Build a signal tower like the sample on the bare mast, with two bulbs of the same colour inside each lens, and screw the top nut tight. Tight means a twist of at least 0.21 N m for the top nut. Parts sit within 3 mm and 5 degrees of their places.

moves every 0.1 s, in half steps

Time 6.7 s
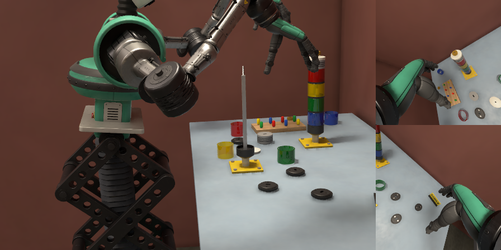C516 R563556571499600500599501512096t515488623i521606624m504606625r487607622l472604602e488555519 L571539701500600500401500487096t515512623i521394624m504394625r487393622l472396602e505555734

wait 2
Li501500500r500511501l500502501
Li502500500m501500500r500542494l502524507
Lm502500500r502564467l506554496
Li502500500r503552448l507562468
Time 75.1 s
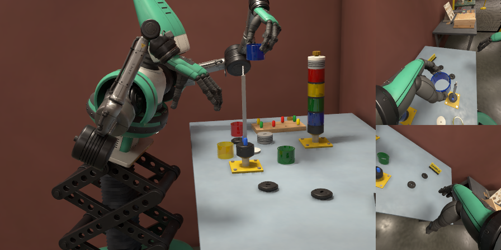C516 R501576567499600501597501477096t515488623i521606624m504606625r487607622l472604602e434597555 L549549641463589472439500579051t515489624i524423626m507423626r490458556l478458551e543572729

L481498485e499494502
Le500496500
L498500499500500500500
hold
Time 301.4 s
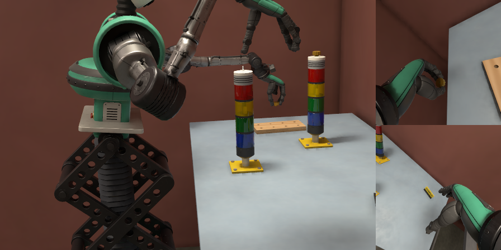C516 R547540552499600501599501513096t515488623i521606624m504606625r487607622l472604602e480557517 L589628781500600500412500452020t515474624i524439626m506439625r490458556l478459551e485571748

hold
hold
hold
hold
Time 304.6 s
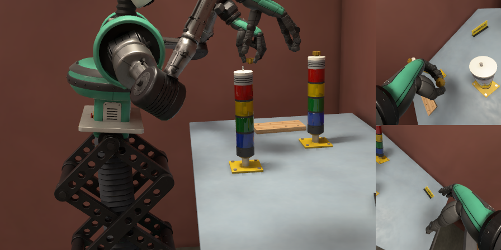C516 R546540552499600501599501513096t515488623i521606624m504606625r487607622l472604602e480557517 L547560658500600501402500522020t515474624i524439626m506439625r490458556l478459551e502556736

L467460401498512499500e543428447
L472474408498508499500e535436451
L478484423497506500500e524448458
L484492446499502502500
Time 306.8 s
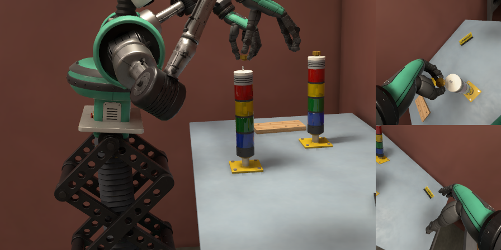C516 R546540552499600501599501513096t515488623i521606624m504606625r487607622l472604602e480557517 L541555638500600500404500527020t515474624i524439626m506438625r490458556l478459551e501513729

hold
hold
L494504485500500497500
L490510471498500496500
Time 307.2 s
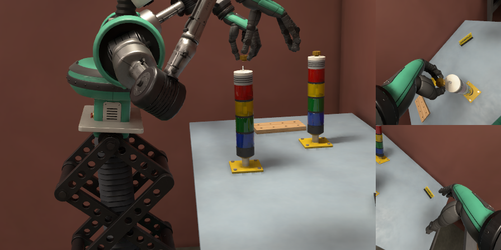C516 R546540552499600501599501513096t515488623i521606624m504606625r487607622l472604602e480557517 L540555636501600500404501527020t515474624i524439626m506438625r490458556l478459551e502513728

L490514471
L494516482500502497500
L498516493
L498512499
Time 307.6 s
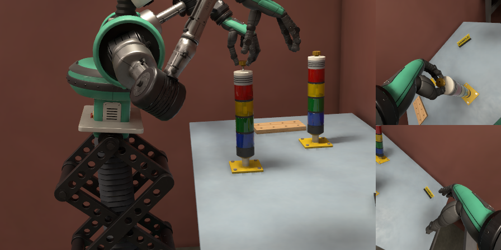C516 R546540552499600501599501513096t515488623i521606624m504606625r487607622l472604602e480557517 L539559632503600500404503528020t515474624i524439626m506438625r490458556l478459551e503514725

hold
hold
L500500500
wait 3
L500502500
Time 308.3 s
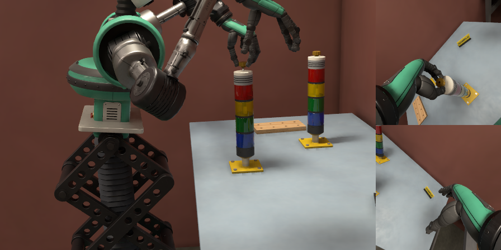C516 R546540552499600501599501513096t515488623i521606624m504606625r487607622l472604602e480557517 L539559633502600499404503528020t515474624i524439626m506438625r490458556l478459551e503514725

L500506500
L500510500
L499508502
L499504502
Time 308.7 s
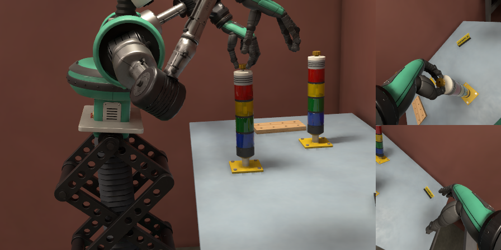C516 R546540552499600501599501513096t515488623i521606624m504606625r487607622l472604602e480557517 L539561633502600499404503528020t515474624i524439626m506438625r490458556l478459551e504515726

hold
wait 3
L497498503500544503500t502485496i499510496m499506497
L496498505502590504500t502484496m499507497
L498496506500612503500i498511496e490558554
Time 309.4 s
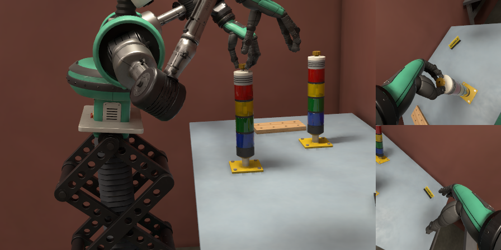C516 R546540552499600501599501513096t515488623i521606624m504606625r487607622l472604602e480557517 L539561633500600500416500554019t516473624i525438626m505438625r490458556l478459551e503520731

L499496504500612500500
L500496503498612499500
L500496503497610500500t499487496i497513496
L502496504497578500500
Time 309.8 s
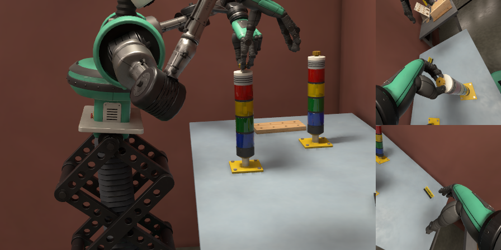C516 R546540552499600501599501513096t515488623i521606624m504606625r487607622l472604602e480557517 L539561633500600501477499597019t517472624i525437626m505438625r490458556l478459551e505532733

L502496504497536500500
hold
Lt498487497
L499496504500500500500
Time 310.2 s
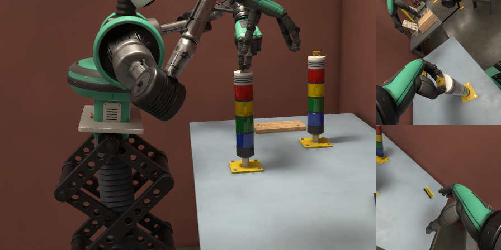C516 R546540552499600501599501513096t515488623i521606624m504606625r487607622l472604602e480557517 L539561633500600499493501600019t517472624i525437626m505438625r490458556l478459551e506534731

hold
hold
hold
L502498504501544498500
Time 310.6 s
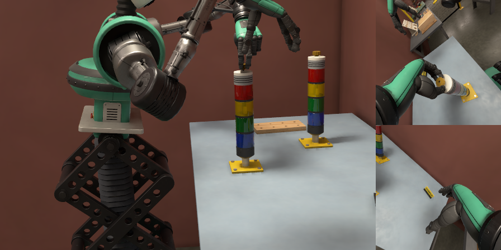C516 R546540552499600501599501513096t515488623i521606624m504606625r487607622l472604602e480557517 L539561633500600500493500600019t516472624i525437626m505438626r490458556l478459551e506534731

L502498504501588498500t498487496m501508497e530520444
L503498503500612500500
L503498503500614500500
L503498503500616500500e530494396
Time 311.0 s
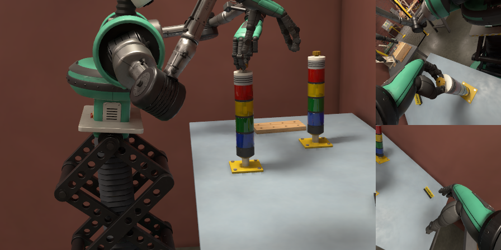C516 R546540552499600501599501513096t515488623i521606624m504606625r487607622l472604602e480557517 L539561632500600500557500582019t515472624i525437626m506437626r490458556l478459551e513538717

L503498503500610500500e521470398
L503498503500572500500
hold
hold
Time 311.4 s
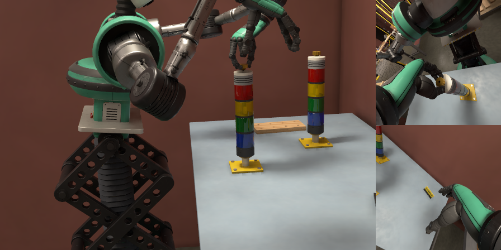C516 R546540552499600501599501513096t515488623i521606624m504606625r487607622l472604602e480557517 L538561632500600499590500543019t515472624i525438626m506437626r490458556l478459551e515535704

L503498503
hold
Lm499510496
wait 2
Lt500494498i499506498m500505498
Lt501500500i500499500m501500500
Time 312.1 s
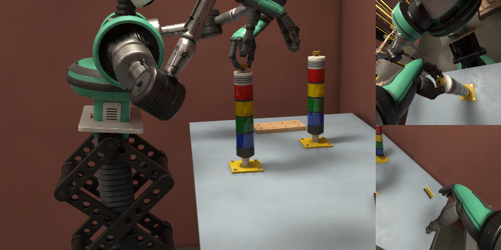C516 R546540552499600501599501513096t515488623i521606624m504606625r487607622l472604602e480557517 L538561633500600500590500543020t514472624i525438626m505437626r490458556l478459551e515535703

Lt500501500m501499500
Lt500502500i500499500m501498500
Lt500502500i500499500m500498500
Lt500503500i499498500m500498500
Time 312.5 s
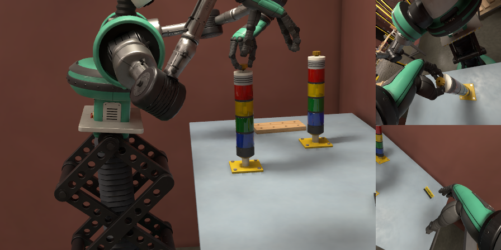C516 R546540552499600501599501513096t515488623i521606624m504606625r487607622l472604602e480557517 L539561633500600500590500543025t514474624i526434627m506433626r490458556l478459551e515535703

Lt500508500i500490499m500492499r500500503l500500502
L500500500500494500500i498488498m500489498r500501504l500501503
L500500500500454500500t500505500i499491498m500492499r500502507l501502506e494500546
L500500500500410500500i499498499m500498500
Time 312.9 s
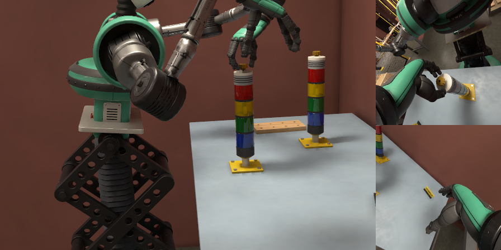C516 R546540552499600501599501513096t515488623i521606624m504606625r487607622l472604602e480557517 L539561632500600500580500560042t514481624i524423625m506424625r490459561l478460555e515535706

L499498504500386500500t501500500i500502500r500500504l500500503e472494608
L498498506500380500500i500502501r500500502l500500502
L496498505499380502500r500500502l500500502
L494498501497380500500e452458582
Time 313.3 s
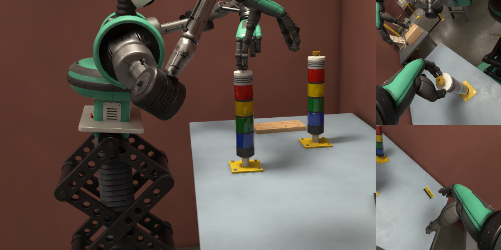C516 R546540552499600501599501513096t515488623i521606624m504606625r487607622l472604602e480557517 L539561633500600501510499600041t515481624i524425626m506425625r490459565l478461559e508533727

L496498499497384500500r500500502
L497498500498388499500
L497498500500390500500e468422508
L498498499500390500500
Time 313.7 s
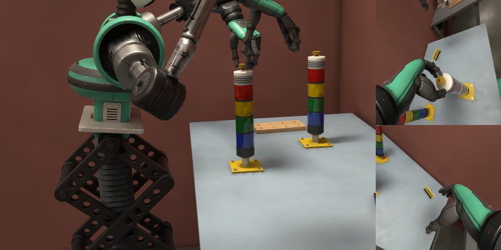C516 R546540552499600501599501513096t515488623i521606624m504606625r487607622l472604602e480557517 L539561634499600501436499577041t515481624i524425626m506425625r490459566l478461559e500519734

L497498497500388500500
L498500496500384500500e497422433
L500500497501382498500
L500500497503380500500e506436391
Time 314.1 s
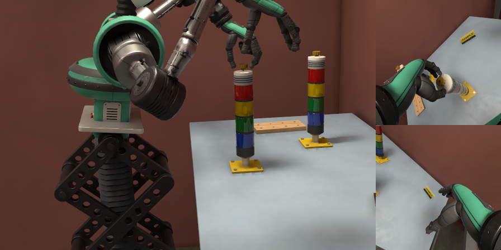C516 R546540552499600501599501513096t515488623i521606624m504606625r487607622l472604602e480557517 L538561633499600499400499507041t515481624i524425626m506425625r490459566l478461559e499505723

L500500497503378500500
L500500497503378500500
L500500500503378500500e509486384
L500500500503380503500e519514397
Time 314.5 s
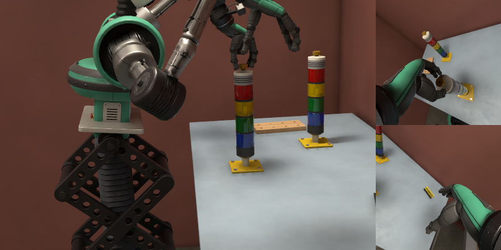C516 R546540552499600501599501513096t515488623i521606624m504606625r487607622l472604602e480557517 L539561633501600499429500430041t515481624i524425626m506425625r490459566l478461559e501498700

L500500500503380503500
L498502499503380503500
L498500499502408501500e506520438
L498500499502454501500
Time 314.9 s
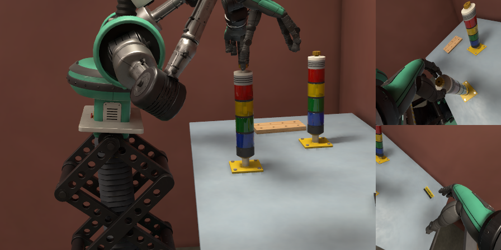C516 R547540552499600501599501513096t515488623i521606624m504606625r487607622l472604602e480557517 L539561632500600499492499400041t515481624i524425626m506425625r490459566l478461559e504504685

hold
hold
hold
hold
hold
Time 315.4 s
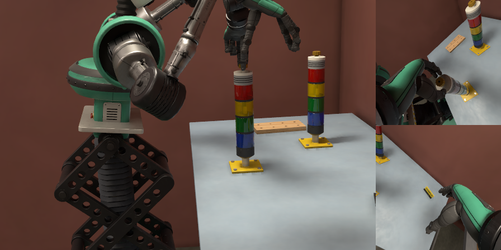C516 R546540552499600501599501513096t515488623i521606624m504606625r487607622l472604602e480557517 L538561632500600500493500400041t515481624i524425626m506425625r490459566l478461559e504504684

hold
Lt500497500i500504500m500503500
Lt500492500i500510500m500509500
Lt500489500i500513500m500512500
Lt500489500i500512500m500512500
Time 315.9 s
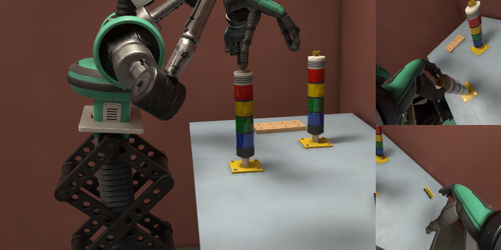C516 R546540552499600501599501513096t515488623i521606624m504606625r487607622l472604602e480557517 L538561633500600500493500400026t515475624i524434626m506433626r490459566l478461559e504504684

Lt500491501i500507500m500505500
Lt500499500i499503499m500501499
Lt501492497i498505497m500503497r500500498l501500499
Lt502487495i498508497m500507497r500500497l501500497
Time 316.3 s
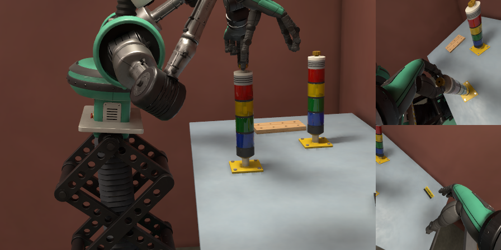C516 R546540552499600501599501513096t515488623i521606624m504606625r487607622l472604602e480557517 L538561633500600500493500400022t515473625i524436626m506436625r490459566l479461559e504504684

L500500500500510500500t502486495i498509497m500507497
L500498500500552500500t502485495i499511497m500508497r500500497e506502533
L498498499498596499500r500500497l500500498
L500498500498618499500t501485496l500500498e492480583
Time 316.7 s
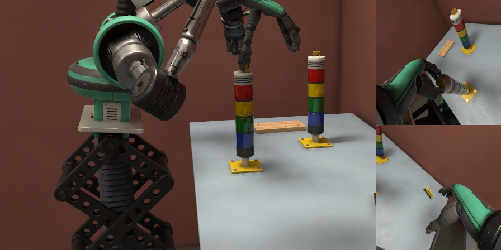C516 R546540552499600501599501513096t515488623i521606624m504606625r487607622l472604602e480557517 L538561633500600500461500408020t516471624i525437626m506436625r490459562l479460556e505504690

L499496502498622499500i498510497r500500497l500499498
L499496502500622500500
L499496502500622500500r500499497l500499498
L499496502498622499500
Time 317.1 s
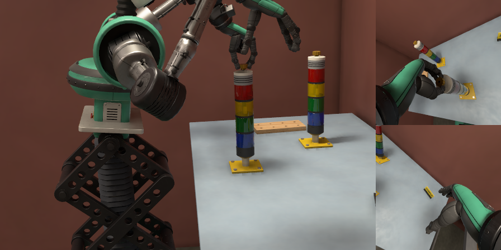C516 R546540552499600501599501513096t515488623i521606624m504606625r487607622l472604602e480557517 L539561633499600500405499470020t516472624i525438626m506437625r490459559l479459554e503503710

L497496503498622499500
L497496503498622499500r500499498l500499498e486560607
L499496504497622500500
L500496503497618500500
